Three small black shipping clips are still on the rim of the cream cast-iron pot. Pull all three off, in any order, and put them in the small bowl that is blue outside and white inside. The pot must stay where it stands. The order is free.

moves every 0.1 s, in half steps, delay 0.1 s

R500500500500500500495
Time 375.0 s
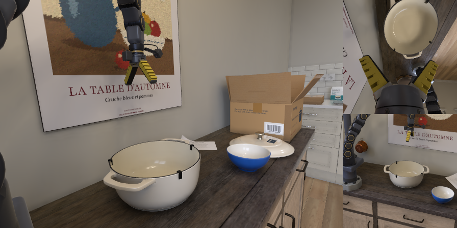C510 R475496386500600501571501430088e466431341

R496506496500496500500
R487520493500488500487
R479534488500478500500
R472544483500470500488
R470550479500466500500
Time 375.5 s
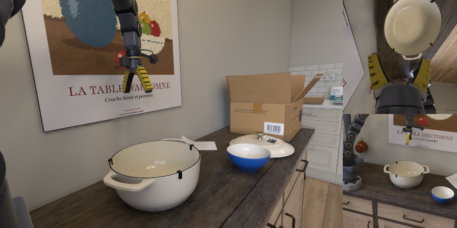C510 R470503384500600500581500441065e464432340

R468552481500466500488
R468554481500466500500
R468554479500466500488
R468552481500466500500
R468554479498466500488
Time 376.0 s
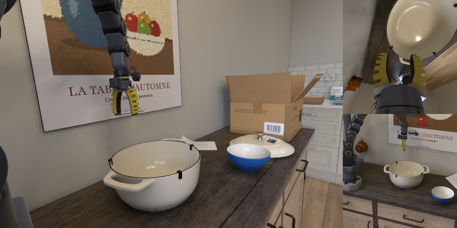C510 R462518378500600501596500470044e459437341

R468554481500466500500
R468552481500466500491
R470554481498466500500
R472554483500468500500
R476550484500470500500
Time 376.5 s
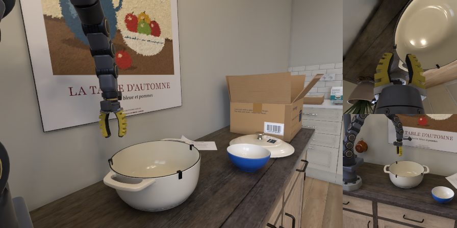C510 R453533373500600500600500502028e454445344

R483542488500472500500
R489530493500480500500
R494516499
R498506500
hold
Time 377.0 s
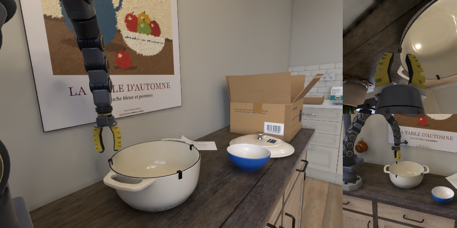C510 R450540372500600500599500516028e453449346

hold
R502518498500498500500
R502536496
R501544494
R500538498
R500526500
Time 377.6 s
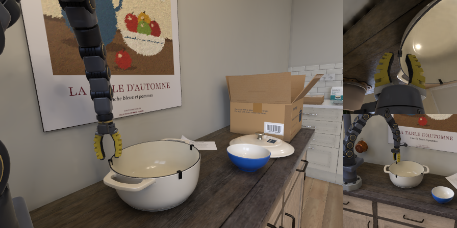C510 R451547371500600500599500517028e453455349

R500516498
R500508498
hold
R500500500500500500472
hold
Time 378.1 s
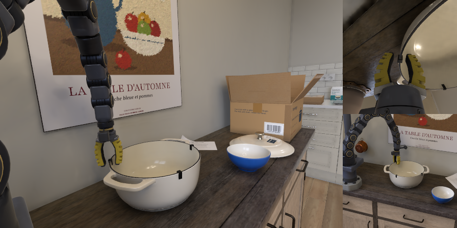C510 R450550371500600500599500517028e452456350

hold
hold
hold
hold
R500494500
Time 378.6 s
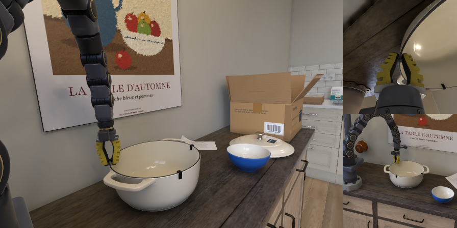C510 R451550371501600500599499517005e452456350

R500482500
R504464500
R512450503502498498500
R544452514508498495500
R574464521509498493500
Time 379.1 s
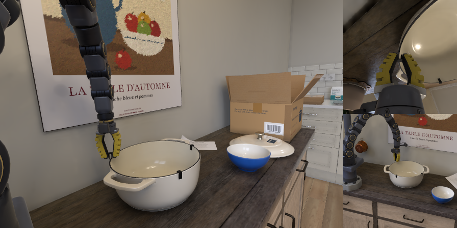C510 R453541372501600502598498518010e455449345

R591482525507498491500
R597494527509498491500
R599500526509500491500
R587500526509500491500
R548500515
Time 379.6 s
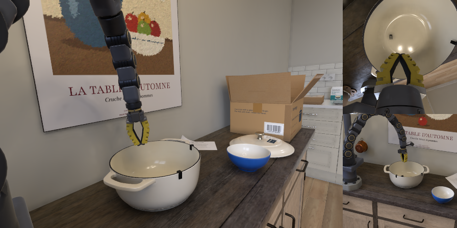C510 R478538378509599510598489518000e470449345

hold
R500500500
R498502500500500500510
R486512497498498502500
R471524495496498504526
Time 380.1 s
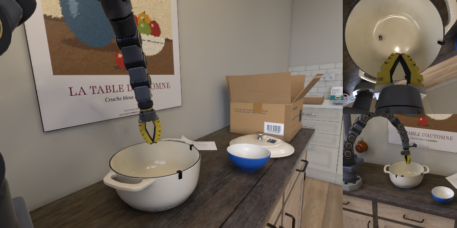C510 R482538379510599511597488519007e471450346

R459544494493496507500
R451562493491494507500
R451574491489492509500
R459578490489494509500
R471562495493494507500
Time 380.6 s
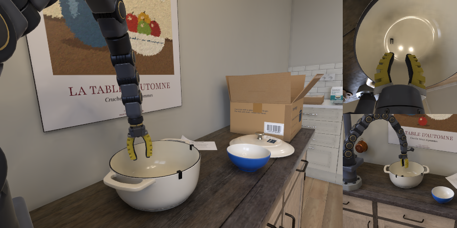C510 R470553378503600503597496524028e467462354

R482544496494496505500
R492524499
R496512500
R498504500
hold
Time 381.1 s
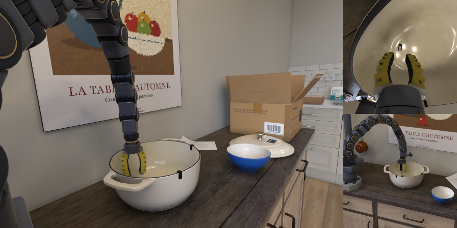C510 R466562377500600500596500526028e466468357

hold
R500518500
R500538500
R500544500
R500540502
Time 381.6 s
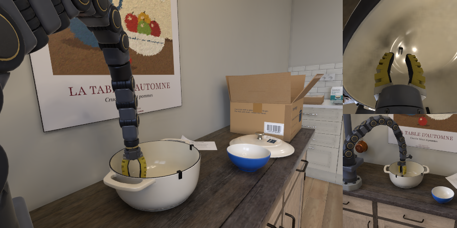C510 R466569377500600500597500526028e466474359

R500530500
R500518500
hold
R502502502500500500472
hold
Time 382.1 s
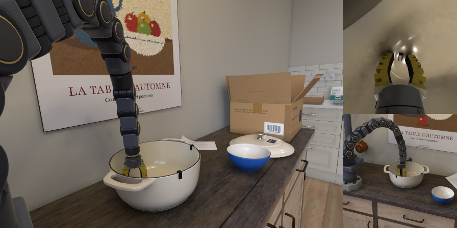C510 R467573377500600500596500526027e466477360

R500502500
hold
hold
hold
R500488500
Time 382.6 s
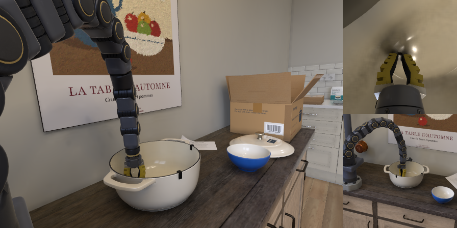C510 R467573377500600500596500526005e466477360

R500468500
R500442502
R500422500
R500404500
R502400502
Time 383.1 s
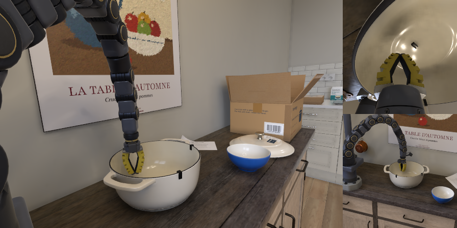C510 R467556377500600500597500526000e466463354

R504436502500500500500
R502480500
hold
R500500500500500500511
R506502503500488500500
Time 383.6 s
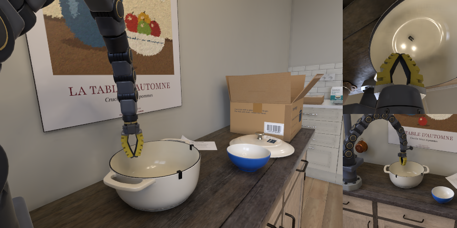C510 R467547377500600500597500526001e466456351

R513506509500474500523
R515510511500466500500
R515514511500462500500
R515518511500462500500
R513520509500462500500
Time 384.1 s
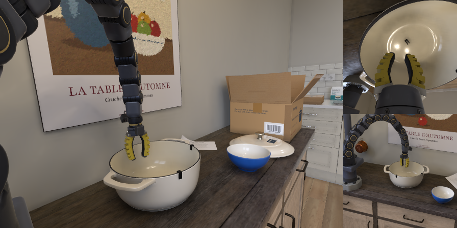C510 R471550380500600500584500554025e471460353

R511522505500462500500
R509522505500462500503
R509522505500462502500
R509522505500462500500
R509522505500462500497
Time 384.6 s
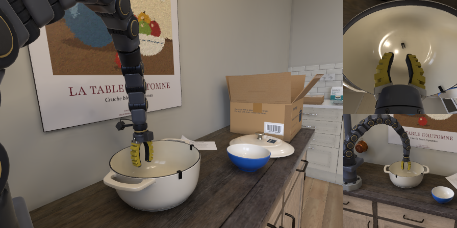C510 R474557381500600500559500580029e474466355

R507522505500464500500
R507520505500464500500
R506518503500462500500
R504512502500474500500
R502508502500490500500
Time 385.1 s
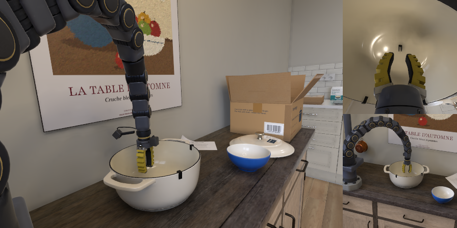C510 R475562382500600500531500595028e475470356

hold
R500502500
hold
hold
R502520500
R502538500
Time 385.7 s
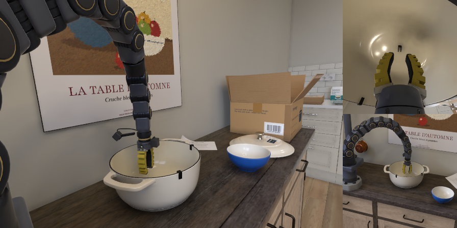C510 R476564383500600500530500595028e475472357

R502544498
R502542498
R500530500
R500518502
hold
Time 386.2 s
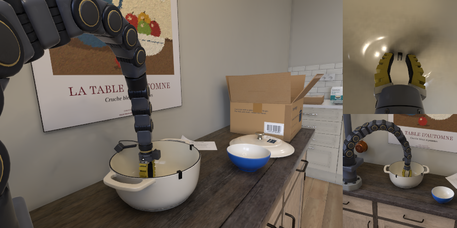C510 R476573382500600499531500595028e475480360

hold
R500500500502500500472
hold
hold
hold
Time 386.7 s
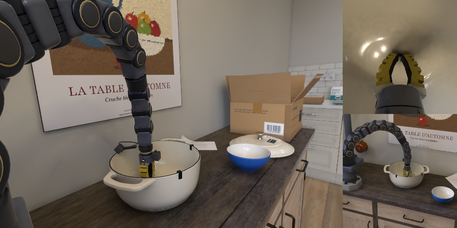C510 R476573383500600501530499595007e475480360

hold
hold
R502488498
R504468500
R508444503
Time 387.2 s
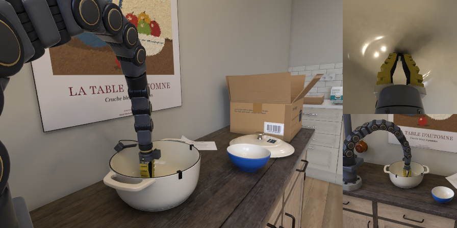C510 R476570382500600500531499595004e476477359

R513424505
R517410504500502500500
R522402504502504500500
R537406508508512497500
R554416513512518495500
